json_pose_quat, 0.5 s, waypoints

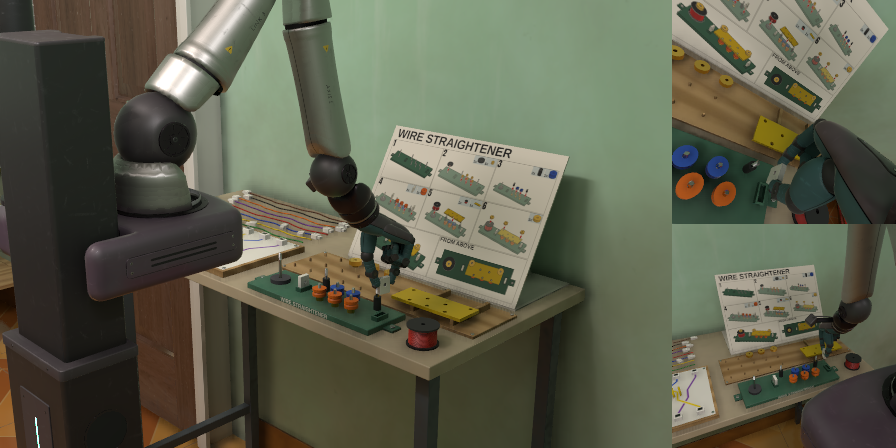R 454 -87 75, 0 -2 -100, 98 -20 0, 9, tips 15 29 124, 15 61 125, 7 45 63, -10 43 56, -22 42 51. Base. Camera -634 -1068 632, 67 68 -30, 71 -70 0
{"arm": {"position": [0.454, -0.087, 0.075], "rotation": [0.006, 0.774, 0.633, -0.006], "gripper": 0.009, "thumb": [0.015, 0.029, 0.124], "index": [0.015, 0.061, 0.125], "middle": [0.007, 0.045, 0.063], "ring": [-0.010, 0.043, 0.056], "little": [-0.022, 0.042, 0.051]}, "base": [0.000, 0.000, 0.000]}

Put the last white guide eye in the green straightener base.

{"arm": {"position": [0.435, -0.096, 0.048], "rotation": [0.001, 0.702, 0.712, -0.001], "gripper": 0.000, "thumb": [0.016, 0.040, 0.121], "index": [0.017, 0.051, 0.122], "middle": [0.007, 0.045, 0.062], "ring": [-0.011, 0.042, 0.057]}}
